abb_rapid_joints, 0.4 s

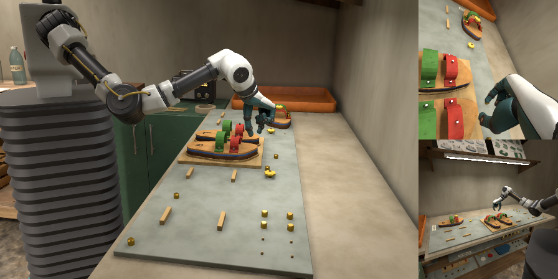R joints 36 41 80 53 -83 -26, 553 -464 104, -1 -1 -100, 93 36 -1, 12, tips 15 26 123, 16 64 124, 6 43 73, -10 40 66, -21 39 59. Torso joints 349. Base. Camera 85 -1373 429, 31 89 -33, 94 -33 -1
MoveAbsJ [35.5,40.7,80.3,53.3,-83.0,-25.9], vmax, fine, tool0;
g_MoveTo 12.1;
Set_thumb [15.4,26.4,123.4];
Set_index [15.7,63.7,124.2];
Set_middle [6.0,43.5,73.5];
Set_ring [-9.6,40.2,65.6];
Set_little [-21.1,39.0,58.9];
Set_torso [349.2];
Set_base [0.0,0.0,0.0];

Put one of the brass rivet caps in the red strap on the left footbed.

MoveAbsJ [41.5,33.0,67.7,36.3,-74.4,-16.3], vmax, fine, tool0;
g_MoveTo 13.8;
Set_thumb [15.2,26.0,124.3];
Set_index [14.9,67.3,125.8];
Set_middle [6.2,43.4,73.8];
Set_ring [-9.8,40.2,65.9];
Set_little [-21.2,39.5,59.3];
Set_base [0.1,-0.3,0.0];
